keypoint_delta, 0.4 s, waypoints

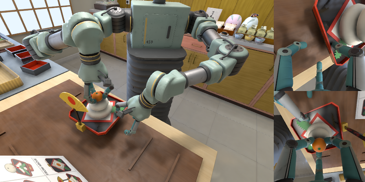R -134 351 389, 0 100 0, -98 0 -19, 33, tips 0 -23 145, 19 12 145, -24 13 145. L -20 445 354, -44 88 17, -82 -47 32, 78, tips 0 48 147, 41 -23 147, -41 -24 147. Base. Camera 515, 3 63 78, 100 -5 0

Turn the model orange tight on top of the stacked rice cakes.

R498504500486500485514500515t500531482i462477468m541478471 L498494496496497501504503499t500499499i500500500m500500500 B500501500
